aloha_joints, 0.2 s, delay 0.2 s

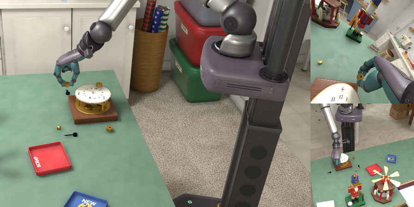R joints 30 65 34 96 49 -18 -80, 625 -15 105, 0 1 -100, 100 7 0, 14, tips 15 31 124, 23 60 126, 6 61 125, -10 43 56, -22 42 51. Torso joints 843. Base. Camera 260 1416 977, 2 -84 -54, -99 -9 11
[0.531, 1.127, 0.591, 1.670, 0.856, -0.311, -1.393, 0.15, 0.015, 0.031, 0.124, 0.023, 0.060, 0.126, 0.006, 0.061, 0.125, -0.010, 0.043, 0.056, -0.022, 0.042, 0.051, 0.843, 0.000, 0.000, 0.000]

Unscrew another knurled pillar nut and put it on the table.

[0.375, 1.226, 0.630, 1.523, 1.233, -0.820, -1.100, 0.01, 0.017, 0.048, 0.119, 0.022, 0.051, 0.123, 0.005, 0.053, 0.121, -0.010, 0.043, 0.056, -0.021, 0.042, 0.051, 0.843, 0.000, 0.000, 0.000]
